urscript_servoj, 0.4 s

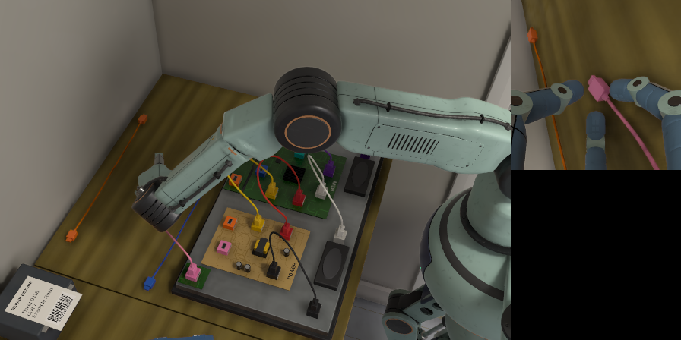R joints -17 65 69 -72 56 -44, 669 13 846, 38 -69 -62, -21 58 -78, 27, tips 0 -21 146, 19 11 146, -19 11 147. Torso joints 306. Base. Camera 196 781 1907, 20 -61 -76, -95 -32 0
servoj([-0.3017, 1.1424, 1.2077, -1.2489, 0.9834, -0.7721])
rq_move(206)
set_thumb([0.000, -0.021, 0.146])
set_index([0.019, 0.011, 0.146])
set_middle([-0.019, 0.011, 0.147])
set_torso([0.306])
set_base([0.000, 0.000, 0.0000])

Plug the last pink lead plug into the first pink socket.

servoj([-0.2999, 1.1727, 1.1776, -1.2401, 0.9813, -0.7730])
rq_move(232)
set_thumb([0.000, -0.014, 0.146])
set_index([0.014, 0.008, 0.146])
set_middle([-0.011, 0.007, 0.147])
set_base([0.000, 0.000, 0.0001])
